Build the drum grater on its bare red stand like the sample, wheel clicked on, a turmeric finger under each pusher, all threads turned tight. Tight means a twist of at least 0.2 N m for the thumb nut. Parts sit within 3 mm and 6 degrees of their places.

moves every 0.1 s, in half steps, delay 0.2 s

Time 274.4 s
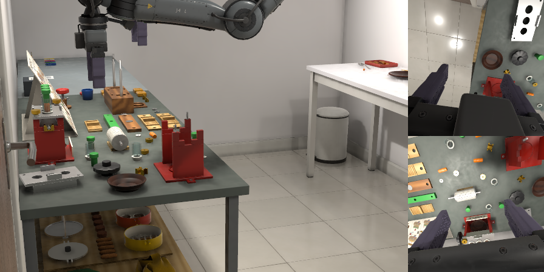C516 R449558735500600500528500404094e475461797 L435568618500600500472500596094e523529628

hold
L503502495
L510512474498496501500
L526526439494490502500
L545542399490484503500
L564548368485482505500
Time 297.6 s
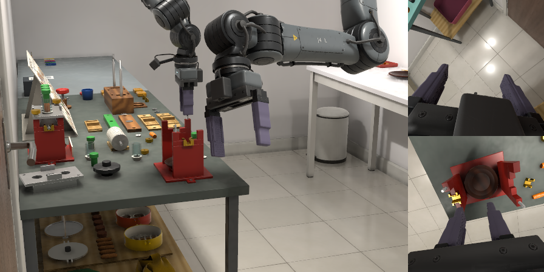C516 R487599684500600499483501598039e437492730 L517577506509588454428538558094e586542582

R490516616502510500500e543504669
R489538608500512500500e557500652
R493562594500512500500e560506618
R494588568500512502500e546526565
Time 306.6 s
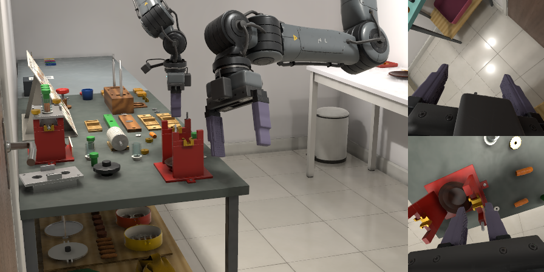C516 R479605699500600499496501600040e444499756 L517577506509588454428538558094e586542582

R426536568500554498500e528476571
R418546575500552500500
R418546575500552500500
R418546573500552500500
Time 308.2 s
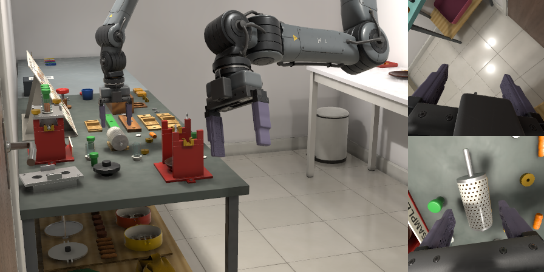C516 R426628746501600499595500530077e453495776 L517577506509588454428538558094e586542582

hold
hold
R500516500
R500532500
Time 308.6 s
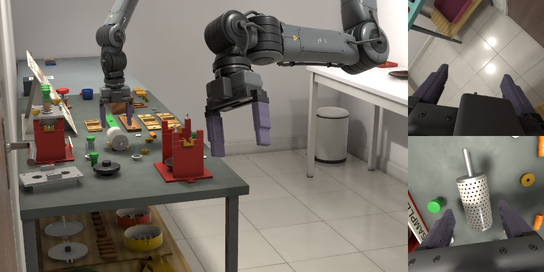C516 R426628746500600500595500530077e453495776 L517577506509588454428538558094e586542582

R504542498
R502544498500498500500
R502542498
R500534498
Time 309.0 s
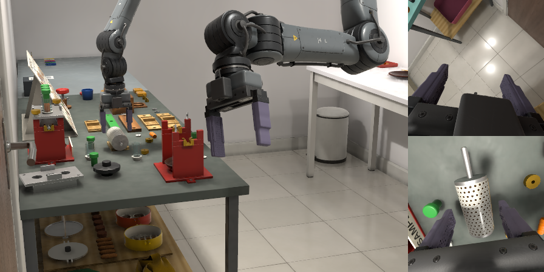C516 R426634746500600500595500530077e452499773 L517577506509588454428538558094e586542582

R500518500
hold
hold
R500500500500500500460
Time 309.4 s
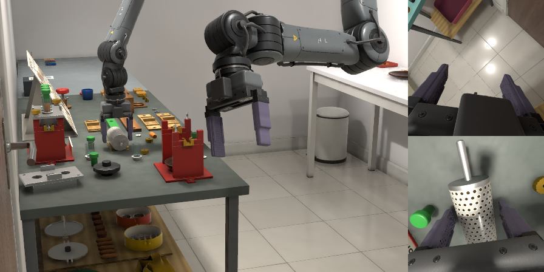C516 R427641746500600500595500531077e452504769 L517577506509588454428538558094e586542582

R500500498500500500460
R500500500500500500460
hold
hold
R500500500500500500460
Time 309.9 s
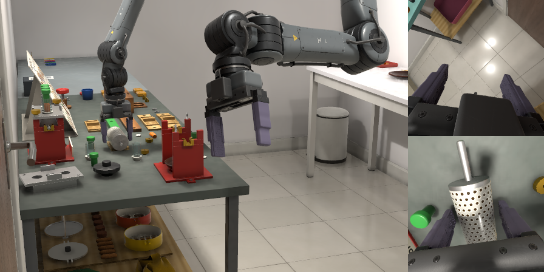C516 R427641746500600500595500531068e452504769 L517577506509588454428538558094e586542582

R500500500500500500490
R500500500500500500490
R500500500500500500490
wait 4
R504478498
R508452492
R517426477
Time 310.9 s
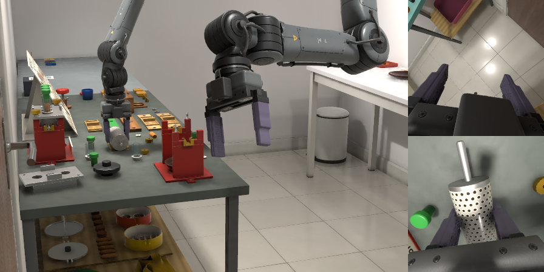C516 R427641746500600500595500531055e452504769 L517577506509588454428538558094e586542582

R533412459
R552418442
R564430430500502500500e500470514
R570442422e494484498
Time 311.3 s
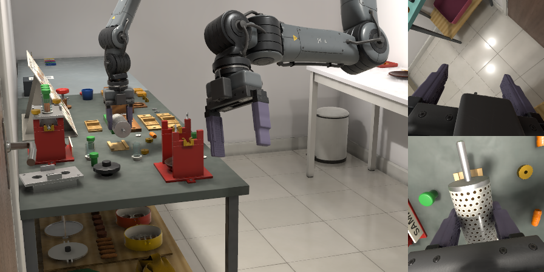C516 R431627741500600500595500531055e453495777 L517577506509588454428538558094e586542582

R571448418e490496486
R573450418
R575450418
R573452418
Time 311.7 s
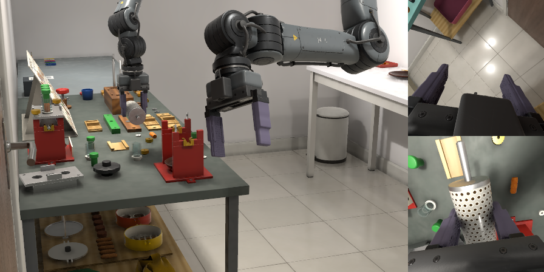C516 R446613725499600500595501530055e452491778 L517577506509588454428538558094e586542582

R573452418500502498500
R573452418e468520429
R573454418e465522411
R575466416e471532395
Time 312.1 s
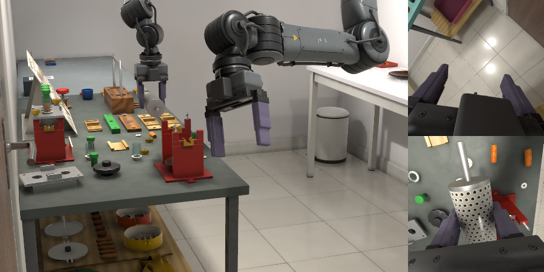C516 R462602707500600500596500529055e448494769 L517577506509588454428538558094e586542582

R573490418500502500500e480542387
R560534434
R543568455
R521568479
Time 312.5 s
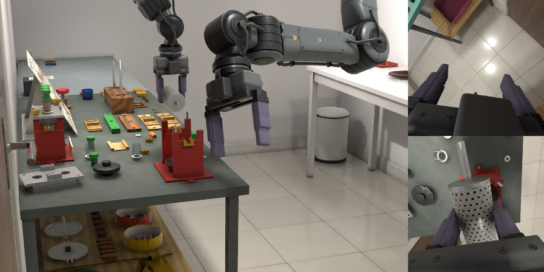C516 R478596688500600500596500529055e442501747 L517577506509588454428538558094e586542582

R506550494
R498526500
hold
hold
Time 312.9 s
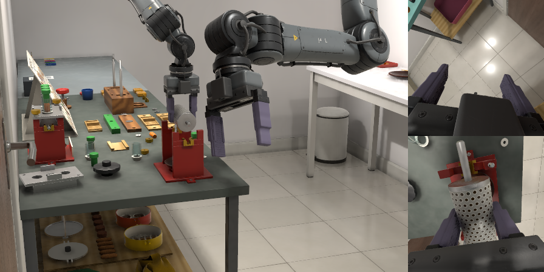C516 R484609682500600500596500528055e445511739 L517577506509588454428538558094e586542582

hold
R500500500
R500504500
R500506500502500500500
R500508500
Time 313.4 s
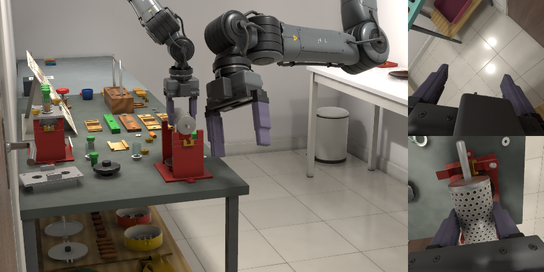C516 R484610682500600500596500528055e445511739 L517577506509588454428538558094e586542582

R500510498
R500510500
R500510500
R500510500
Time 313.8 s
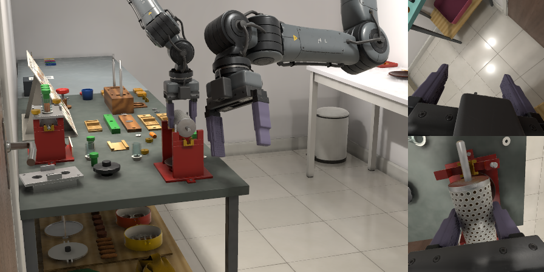C516 R484612682500600501596500528055e446512738 L517577506509588454428538558094e586542582

R500510500
R498510500
R498510500
R500510500
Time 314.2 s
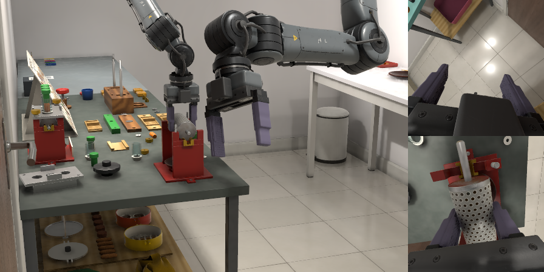C516 R484615682500600501596500528055e446513738 L517577506509588454428538558094e586542582

R502510500
R500510500
R500510500
R500510500
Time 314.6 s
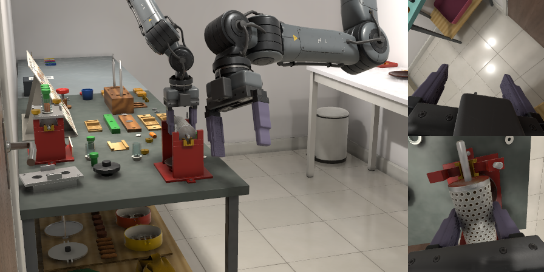C516 R484617682500600501596500528055e447514738 L517577506509588454428538558094e586542582

R500510500
R500510500
R500510500
hold
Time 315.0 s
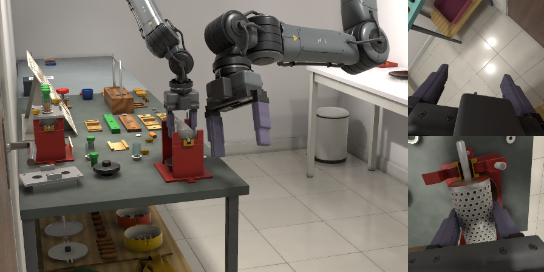C516 R484620682500600501596500528055e447515738 L517577506509588454428538558094e586542582

hold
hold
hold
R500500500500500500513
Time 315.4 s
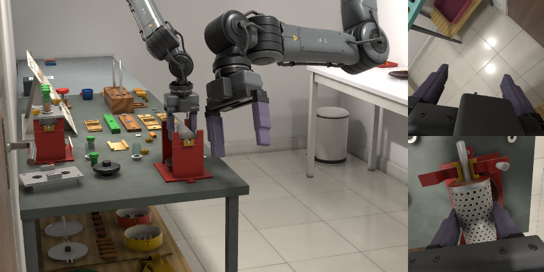C516 R484621682500600501596500528055e448516738 L517577506509588454428538558094e586542582

hold
hold
hold
hold
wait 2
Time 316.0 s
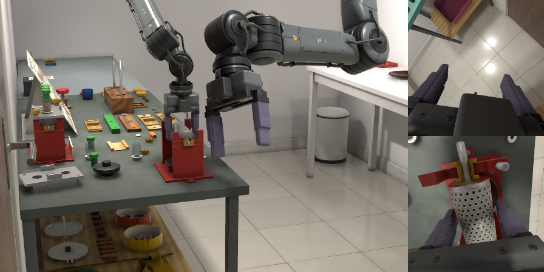C516 R484621682500600501596500528068e448516738 L517577506509588454428538558094e586542582

hold
hold
R500476500500508500500
R500448500500516500526e488478504
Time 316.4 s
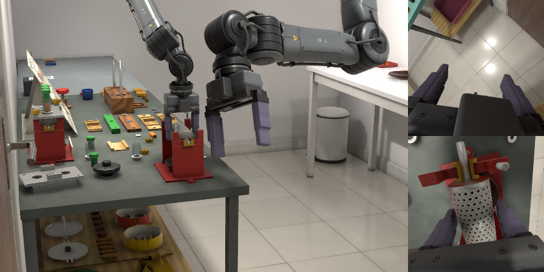C516 R484621682500600501596500528068e448516738 L517577506509588454428538558094e586542582

R496418500500528500500e482468505
R488402496500536500500e478462505
R458416487500542500500
R425444478500544500500e476450501
